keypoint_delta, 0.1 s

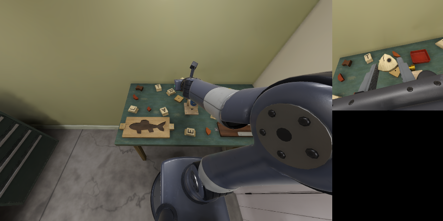R 92 425 500, -3 56 83, 100 -4 7, 43. Base. Camera 673, 0 81 58, 100 0 0

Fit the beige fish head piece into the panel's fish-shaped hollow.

R466512482474505481443502503 B500500500
